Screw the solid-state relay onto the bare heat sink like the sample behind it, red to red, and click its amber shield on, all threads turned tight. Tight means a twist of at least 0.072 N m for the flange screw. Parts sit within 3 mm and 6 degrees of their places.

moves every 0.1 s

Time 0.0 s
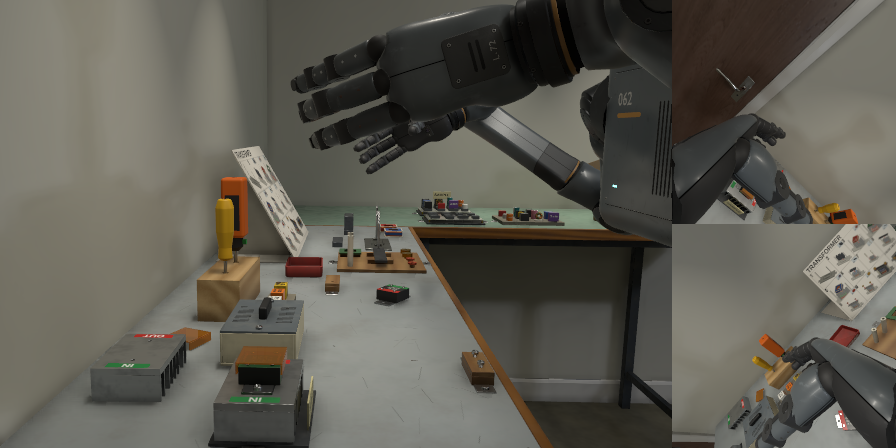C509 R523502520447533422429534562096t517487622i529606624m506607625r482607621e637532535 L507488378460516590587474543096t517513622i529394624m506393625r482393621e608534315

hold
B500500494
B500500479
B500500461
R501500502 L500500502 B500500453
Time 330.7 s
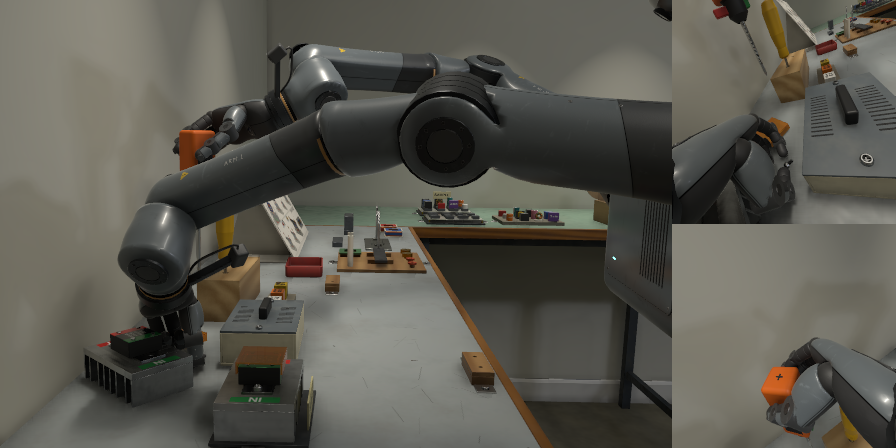C509 R446507478443558442428499569035t517516624i525568624m506569624r485569621e567476535 L451575446520597514546503411005t517469607i525439609m506456575r487460568e528497395

Ri499480494r498496499 L501500502
Ri499480493r498496499 L499499502
Ri499480493r498496499 L499499502
Ri499480493r498496499 L499500501
Ri499480493r498496499 L499500501
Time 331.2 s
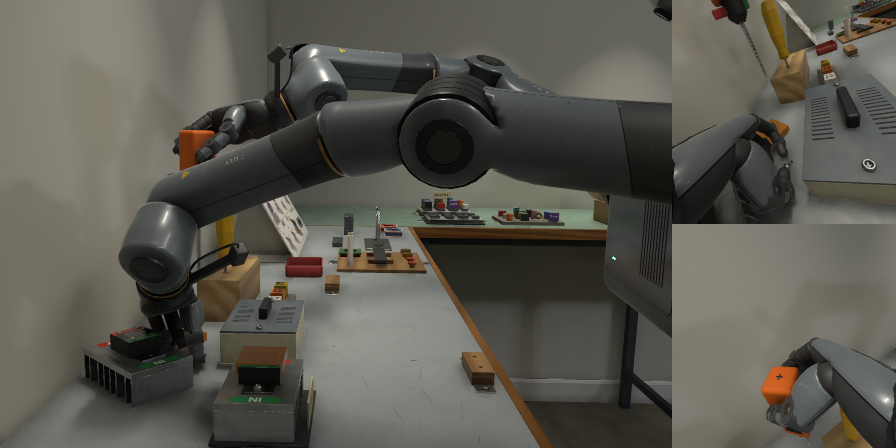C509 R446507478443558442428499569035t517517624i525568625m506569624r485569621e567476535 L451575447520597514546503411005t517469607i525439609m506456575r487460567e528498396

Ri499480493r498496499 L499499501
Ri499480494r498496499 L499499501
Ri499480494r498496499 L499500502
Ri499480494r498496499
Ri499480493r498496499 L500499501
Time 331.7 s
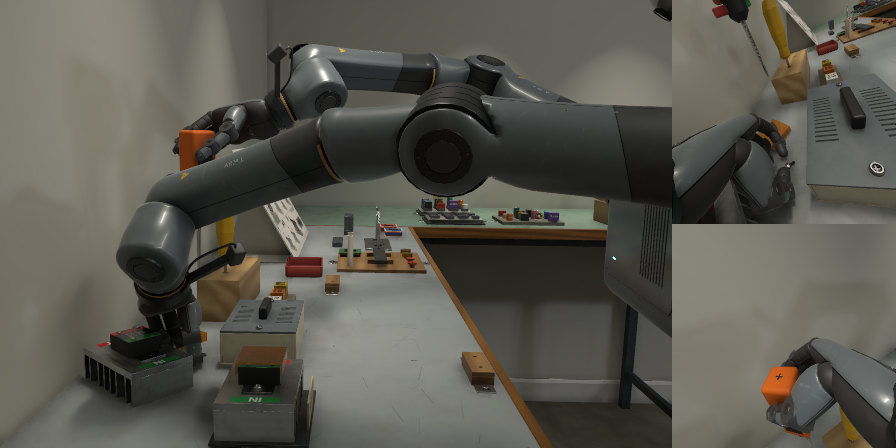C509 R446507478443558442428499569035t517517624i525569625m506569624r485569621e567476535 L450575448520597514546503411005t517469607i525439609m506456575r487460567e528500397

Ri499480493r498496499 L500499501
Rt504540487i499480493r498496499 L500500502
Ri499480493r498496499 L499500502
Ri499480493r498496499
Ri499480494r498496499 L500499501
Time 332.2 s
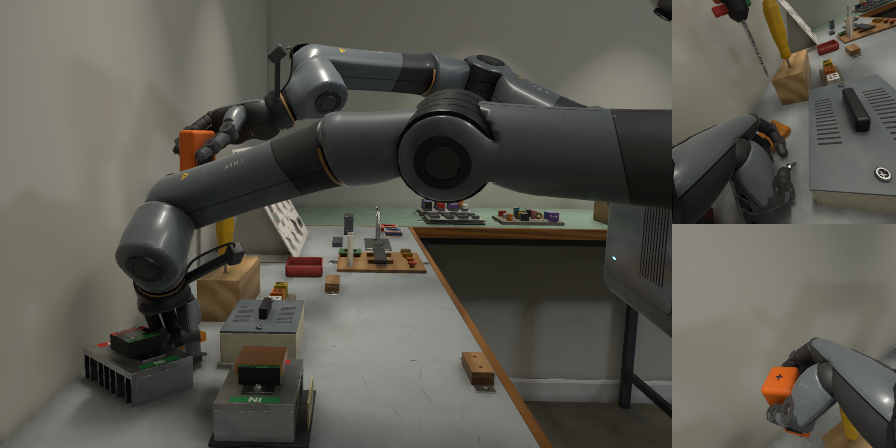C509 R446507478443558442428499569035t517516624i525568624m506569624r485569621e567476535 L450575449520597514546503411005t517469607i525439609m506456575r487460567e528502397

Ri499480494r498496499 L500499501
Ri499480494r498496499 L500499501
Ri499480493r498496499
Ri499480493r498496499 L500500500
Ri499480493r498496499 L500500500
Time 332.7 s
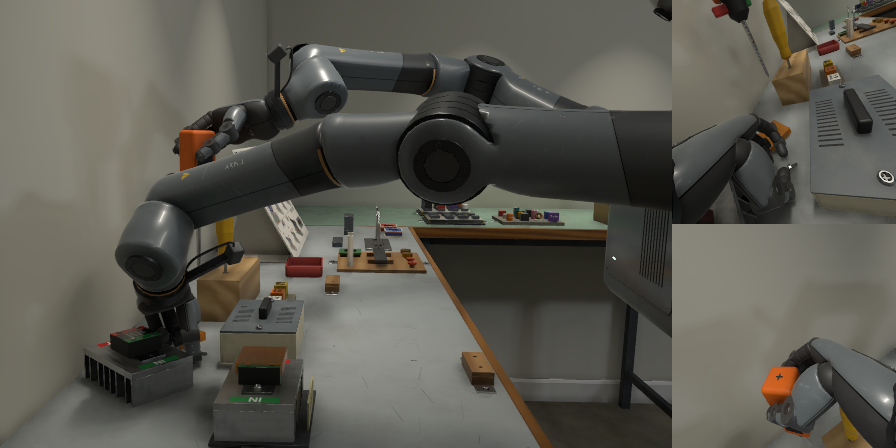C509 R446507478443558442428499569035t517517624i525568625m506569624r485569621e567476535 L450575449520597514546503411005t517469607i525439609m506456575r487460567e528502398

Ri499480493r498496499
Ri499480493r498496499
Ri499480494r498496499
Ri499480494r498496499
Ri499480494r498496499
Ri499480493r498496499
Ri499480493r498496499
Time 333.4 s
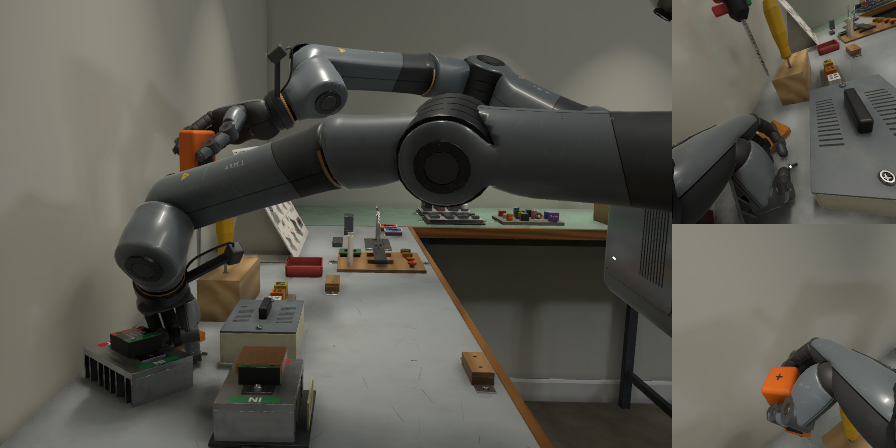C509 R446507478443558442428499569035t517517624i525569625m506569624r485569621e567476535 L450575449520597514546503411005t517469607i525439609m506456575r487460567e528503398

Ri499480493r498496499 L501499500500499500500
Ri499480493r498496499 L502499499499495498500
Ri499480493r498496499 L502499498498491496500
Ri499480494r498496499 L502500498497490495500
Ri499480494r498496499 L502500499497490495500
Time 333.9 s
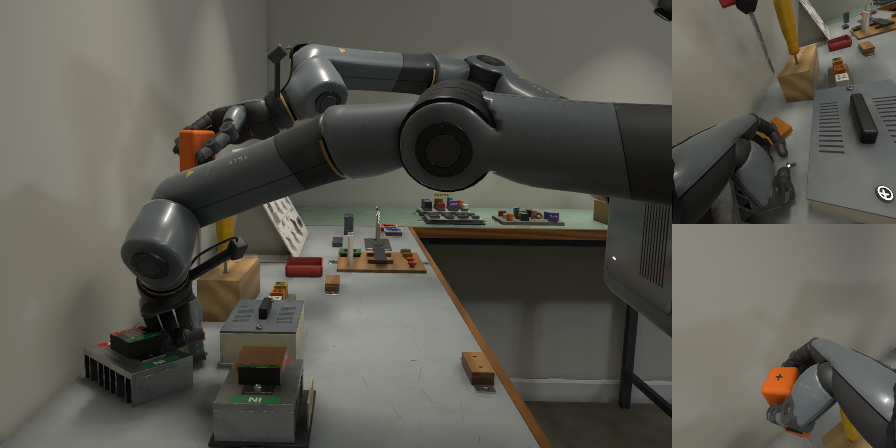C509 R446507478443558442428499569035t517517624i525568625m506569624r485569621e567476535 L450575449523596514554500416005t517469607i525439609m506456575r487460567e528499398

Ri499480494r498496499 L502500499497490496500
Ri499480493r498496499 L502500499497489496500
Ri499480493r498496499 L503500499497489496500
Ri499480493r498496499 L503500499497491496500
Ri499480493r498496499
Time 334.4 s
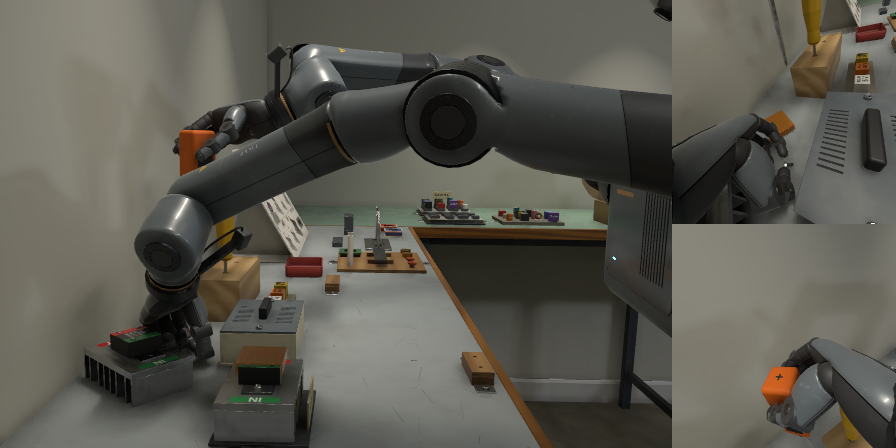C509 R446507478443558442428499569035t517517624i525568625m506569624r485569621e567476535 L451575449529595514570489429005t517469607i525439609m506456575r487460567e530494400

Ri499480493r498496499
Ri499480493r498496499 L500501500500500500500
Ri499480494r498496499
Ri499480494r498496499
Ri499480494r498496499
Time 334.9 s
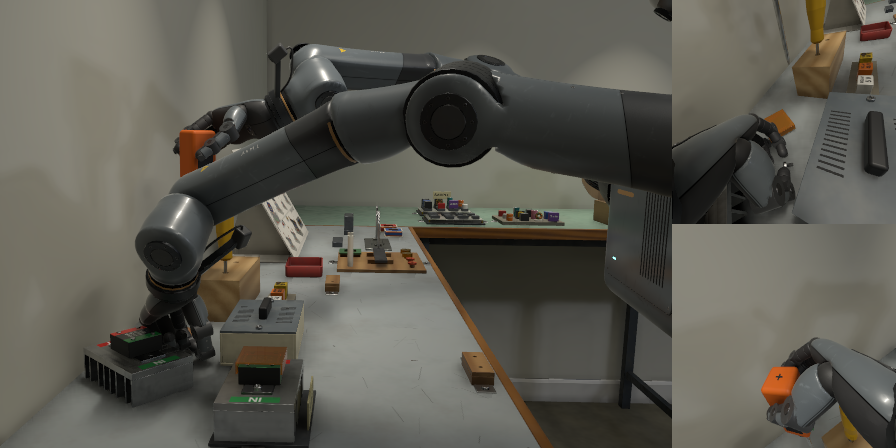C509 R446507478443558442428499569035t517517624i525569625m506569624r485569621e567476535 L451575449529595514570489430005t517469607i525439608m506456575r487460567e530494400

Ri499480493r498496499
Ri499480493r498496499
Ri499480493r498496499 Li500499501
Ri499480493r498497499
Ri499480493r498497499 L501500499
Ri499480494r498497500
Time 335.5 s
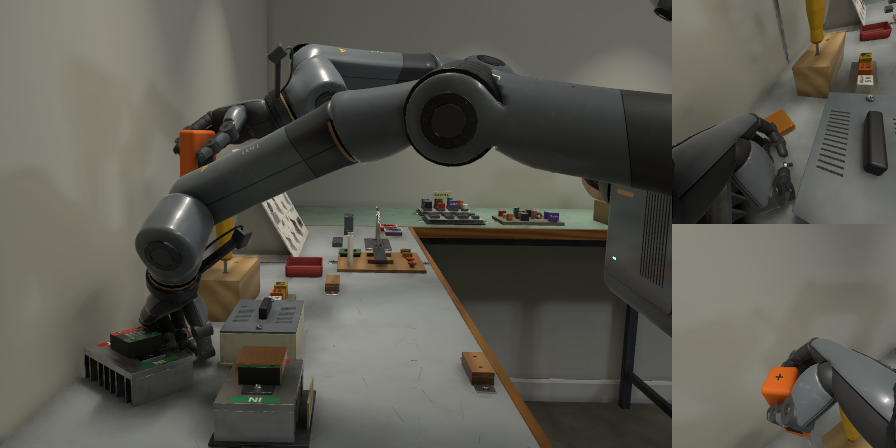C509 R446507478443558442428499569035t516517624i525568625m506569624r485570621e567476535 L452575449529595514570489430005t517469607i525439609m506456575r487460567e530494400

Ri499480494r498497500 L501499500500499500500i500500501
Ri499480494r498497500 L502500500500496500500i500500501
Ri499480493r498495499 L502500500500494500500
Ri499480493r498495499 L502501500
Ri499480493r498495499
